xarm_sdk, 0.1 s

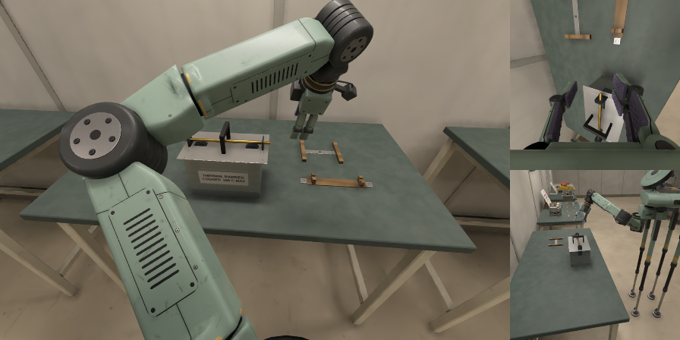R 749 106 250, 44 24 -87, -84 -24 -49, 60. Base. Camera 235 31 516, 71 28 -64, 36 -93 0
arm.set_servo_cartesian([749.4, 105.9, 250.5, -150.5, 5.2, -70.7])
arm.set_gripper_position(425)
base.move(0.0, 0.0, 0.0)

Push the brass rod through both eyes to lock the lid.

arm.set_servo_cartesian([744.6, 101.8, 261.5, -150.7, 5.2, -70.8])
arm.set_gripper_position(568)
